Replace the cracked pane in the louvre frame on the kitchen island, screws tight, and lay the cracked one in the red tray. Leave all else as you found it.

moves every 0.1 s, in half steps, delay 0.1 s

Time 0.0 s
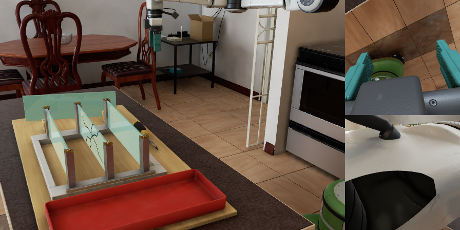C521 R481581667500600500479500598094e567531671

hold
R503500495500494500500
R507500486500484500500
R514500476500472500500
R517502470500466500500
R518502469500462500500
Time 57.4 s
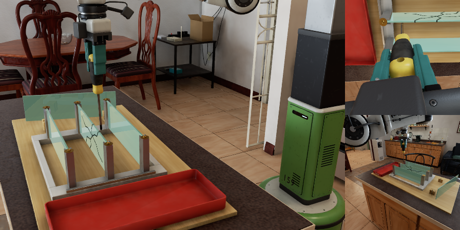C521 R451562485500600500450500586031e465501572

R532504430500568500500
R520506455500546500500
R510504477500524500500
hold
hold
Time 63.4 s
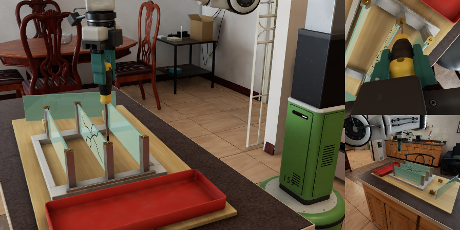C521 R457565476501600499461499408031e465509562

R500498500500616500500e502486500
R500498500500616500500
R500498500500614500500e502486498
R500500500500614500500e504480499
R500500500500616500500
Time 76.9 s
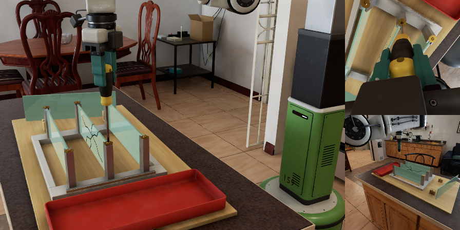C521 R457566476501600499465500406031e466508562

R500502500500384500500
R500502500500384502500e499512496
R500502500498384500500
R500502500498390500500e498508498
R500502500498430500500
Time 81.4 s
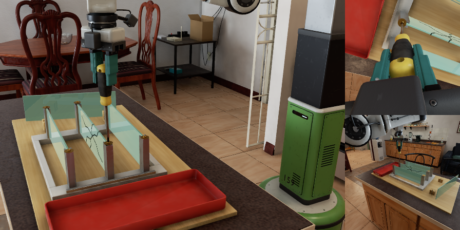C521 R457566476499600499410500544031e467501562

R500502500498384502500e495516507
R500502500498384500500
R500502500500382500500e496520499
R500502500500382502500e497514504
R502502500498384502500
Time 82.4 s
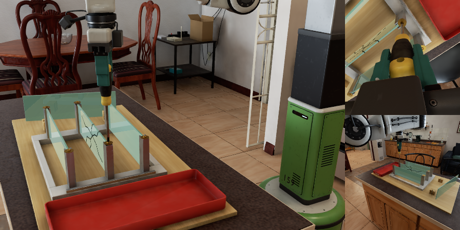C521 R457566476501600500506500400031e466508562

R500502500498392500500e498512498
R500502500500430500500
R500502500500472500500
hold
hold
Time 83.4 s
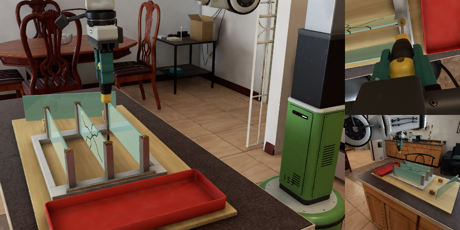C521 R457565476501600500541499409031e466509562

R500498500500614500500e501488504
R500498500500614500500
R500498500500614500500e502482498
R500500500500616500500
R500498500500616500500e504480501
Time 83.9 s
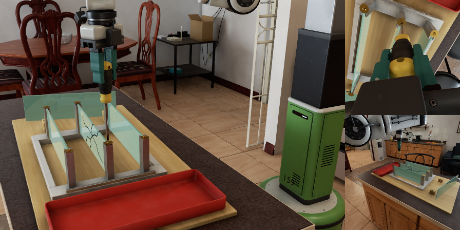C521 R457565476500600499435499424031e466505562

R500498502500614500500
R500498502500614498500e504482499
R500500500500616498500
R500498500500616500500e505482497
R502500500500614500500e507476497
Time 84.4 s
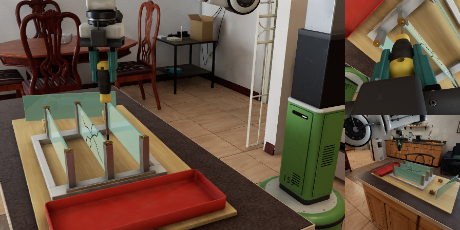C521 R457565476499600499402500519031e467501562

R502498500500614500500
R500498500500616500500e507480495
R500498500500616500500
R500498500500614500500e509478495
R500498500498614500500
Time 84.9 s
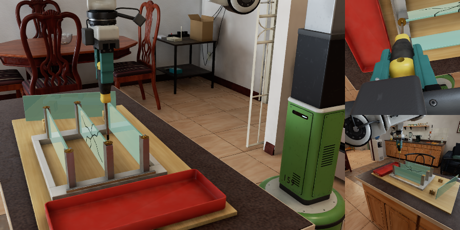C521 R457565476499600500467500594031e469496561

R500498502500616500500e511474494
R502498502500616500500e505488495
R502498500500614500500
R500500500500608500500
R500506500500576500500
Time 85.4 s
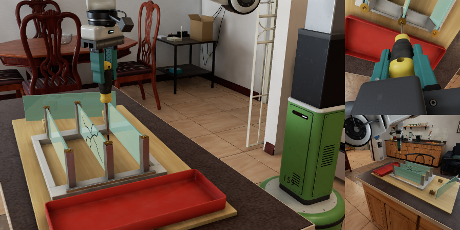C521 R457565476499600501565500576031e470492560

R502512500500540500500
R502510502500514500500
R500504500500504500500
R500502500
hold
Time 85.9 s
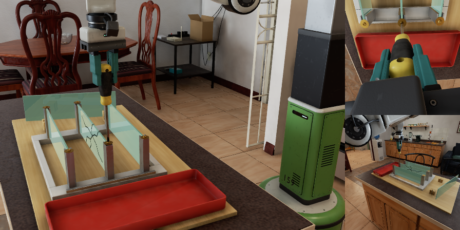C521 R457566476500600501583500556031e471491559

R500502500500492500500
R500502500500454500500
R500502500500412500500
R500502500498390500500e490522508
R500502500498386500500
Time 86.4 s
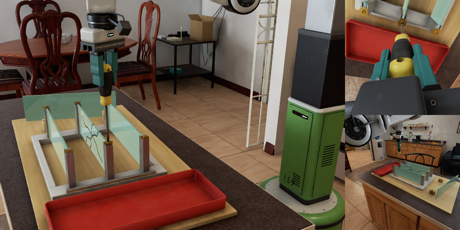C521 R457566476499600501562500578031e470494559

R500502500500386500500e492520511
R500502500500386500500
R500502500500384500500e493520507
R500502500498384500500
R500502500500384500500e494518509
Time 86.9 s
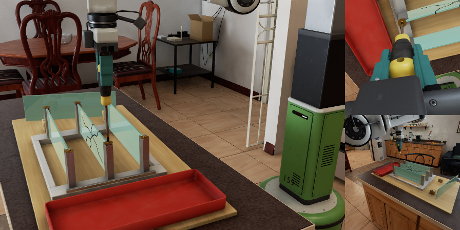C521 R457566476499600500456499590031e468499561

R500502500500386500500
R500502500500386500500e495518503
R500502500498386500500
R500502500498384500500e495516503
R500502500500384502500
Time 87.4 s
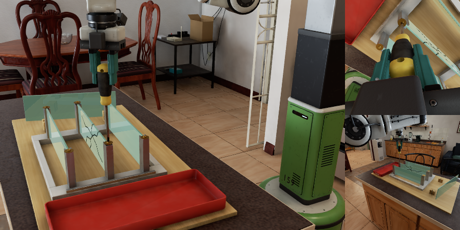C521 R457566476500600499400500510031e466504562

R500502500500384502500e497512504
R500502500498386500500
R500502500498386500500e497514504
R500502500500386500500
R500502500500384502500e498514500
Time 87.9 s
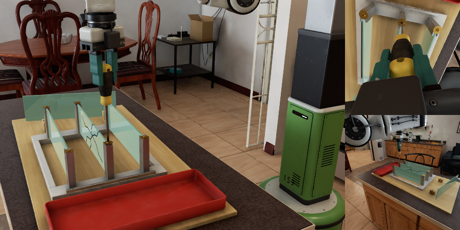C521 R457566476501600499432500426031e466507562

R500502500498394500500
R500500502498438500500
R500498500500486500500
R500490500
R500480500500504500500
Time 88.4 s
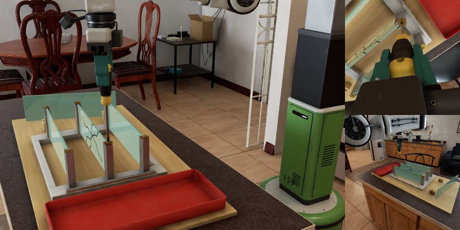C521 R457566476501600500492500400031e465510562

R500476502e502484500
R502476500e503482505
R500484500
hold
hold
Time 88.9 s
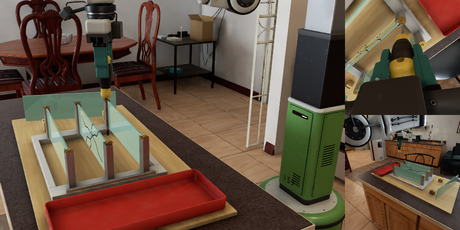C521 R457561476501600499491499400031e466507562

hold
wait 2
R510500514499508496508
R522502528499516492500
R528502539498524489500
R533504544498528487500
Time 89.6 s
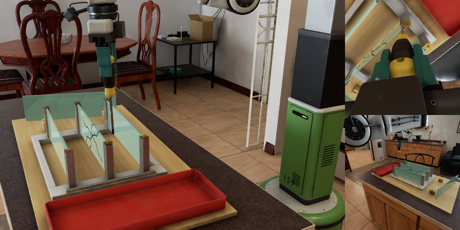C521 R459561479504600499485499401031e465507565

R534504549496530485500e489502561
R537504547494528485500
R535504547494528485500
R535504547494528485500
R533504546494530487500
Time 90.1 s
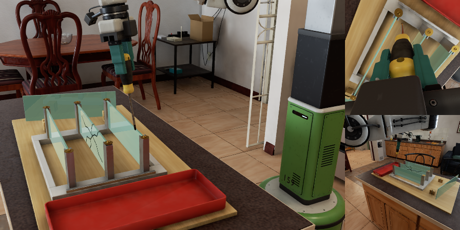C521 R469563492516598491458499409031e462509581

R535502547494530487500e502506571
R535504545492528486500
R533504544492528488500
R533504544492528488500
R531502544490528488500
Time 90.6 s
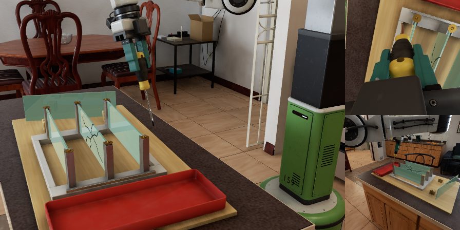C521 R477564503523595481437499422031e463513600

R531504546490530490500
R531504546490530490500e523518579
R529506542490528490500e526518575
R526510537490528490500
R523516532489528492500
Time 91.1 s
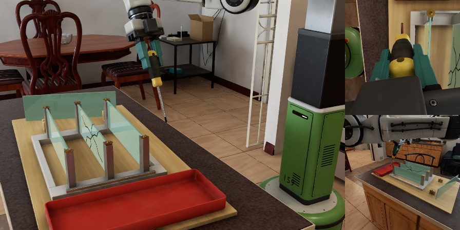C521 R486566515524590464417500444031e468518620

R520524528489526494500
R514546525493516495500
R511568520499504494500e518546527
R506582513500498498500
R503586507500500502500
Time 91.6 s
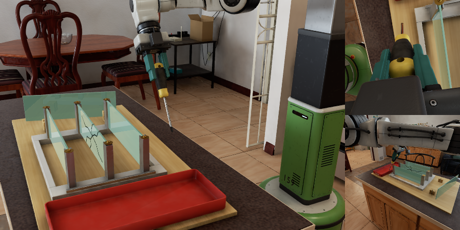C521 R490578522523586455410502457031e475529634

R506586503
R504584501500502502500
R502570500
R499554504
R493544519504500503500e512512512
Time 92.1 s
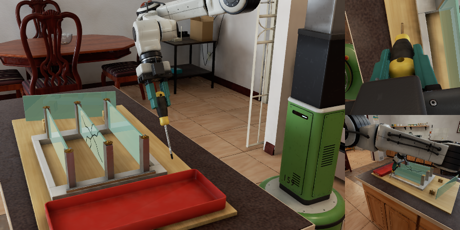C521 R490597522521587455409500458031e479544635

R486540536508500503500e513498520
R480544547513500506508e511494520
R477552549519500509500e506498511
R478556547523500510500e498496500
R480560543524500512500e492496488
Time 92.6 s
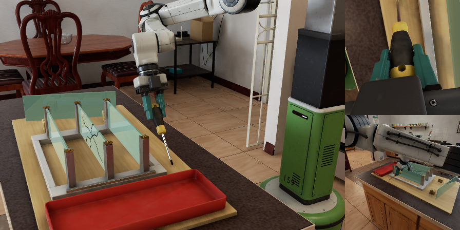C521 R486610531518591462409500458032e482546638

R484560536528500513500
R487556528528500513500
R490550521526500513500
R493544517522500512500
R496542511521500510500
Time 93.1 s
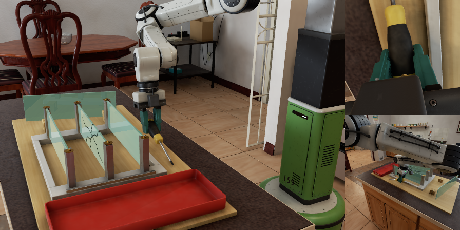C521 R482625540508598484410500457032e478546633

R497542508517500507500
R497538506515500507500
R499532506511500506500
R500520502507500505500
hold
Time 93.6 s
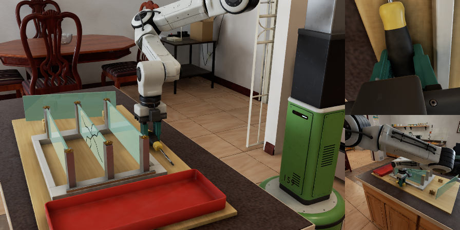C521 R481636542500600499409500457032e475551624

hold
R500500500500500500511
hold
hold
hold
hold
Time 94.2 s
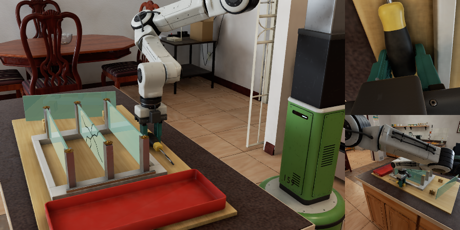C521 R481636542499600500409499458041e475551623

hold
R500494500
R500470500
R500440500
R500414500
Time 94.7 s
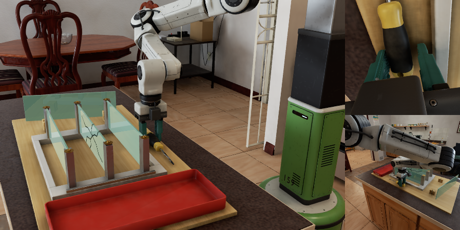C521 R481632542499600500409499458043e475550624

R500398502500500500497
R493392503e488426512
R481400505500500498496e490422510
R447430511
R418460518
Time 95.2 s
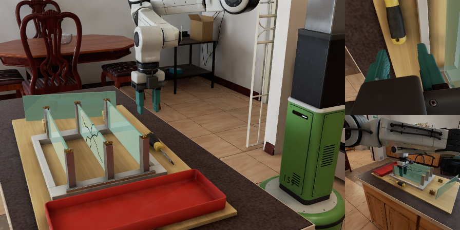C521 R478607543500600500410500457039e472533627

R399480523500500500497
R394488524
R394492524
R394492524
R394490524e497486495
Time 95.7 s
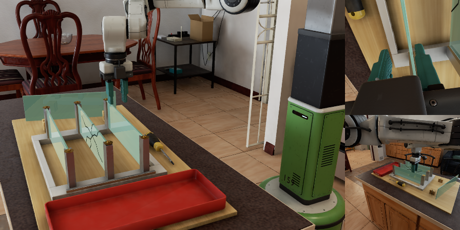C521 R454603548500600500410500457036e473526630

R394492524e492484486
R397492523
R403492520
R424494517
R447496513
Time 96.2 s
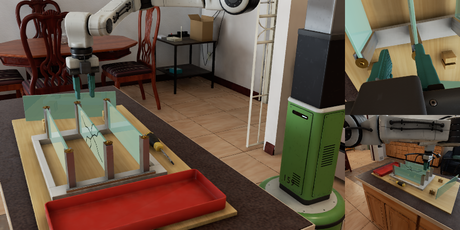C521 R425600555500600500410500457036e471524626

R472496507
hold
hold
R500500500
R500502500
R500518500
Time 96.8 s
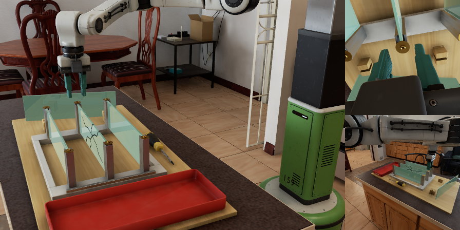C521 R420600556500600500410500457036e470524624

R500534500500502500500
R502534500e499512496
R502522500e499508496
R500508500
hold
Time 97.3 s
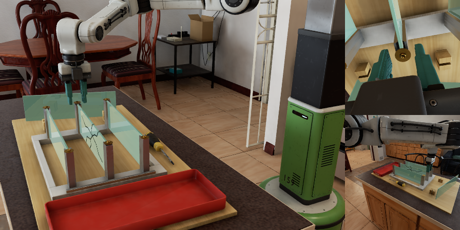C521 R420606556500600500409500458036e470527624

hold
R502500500500500500497
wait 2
R500498500
hold
R500498500500500500497
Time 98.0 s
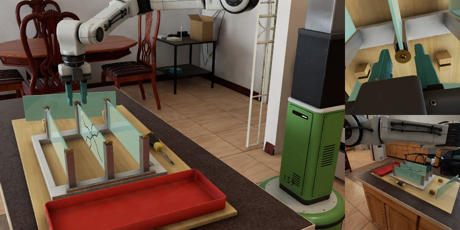C521 R420607556500600500409500458033e470528624

hold
R500500500500500500497
hold
R500500500500500500497
hold
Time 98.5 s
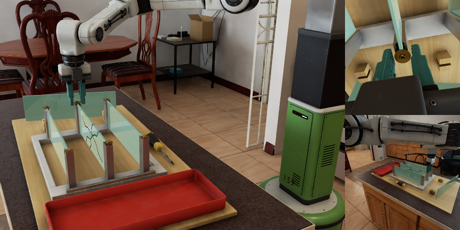C521 R419607556500600500409500458027e470528623

R502498500500500500497
hold
hold
R500498500
R500492500
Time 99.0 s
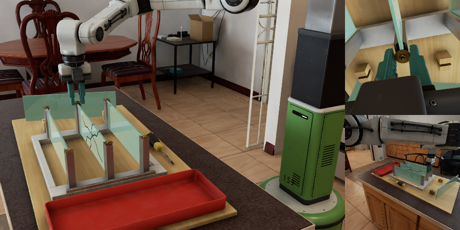C521 R420606556500600500409500458022e470528624

R500484500500500500497
R500480500
R500482500
R500488500
hold
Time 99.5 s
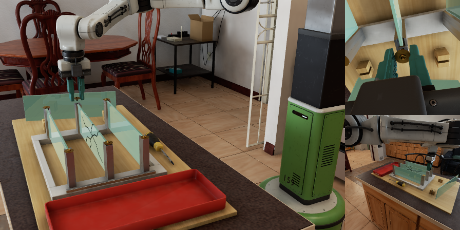C521 R420603556500600500409500458022e470526624

hold
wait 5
R493492517
R483486538
R471498564e512494526
R464520579500498500500e517506531
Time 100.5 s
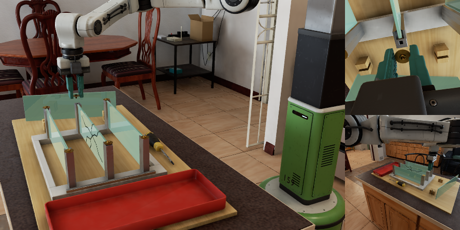C521 R418601560500600500409500458022e471525626

R467546575e511524520
R474566556e510534512
R487582530
R494586513
R499588504
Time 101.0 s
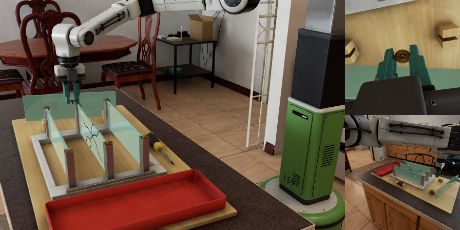C521 R411614576500600500410500457022e473532630

R500586500
R500570498e497538479
R502552500
R500526502
R500508500
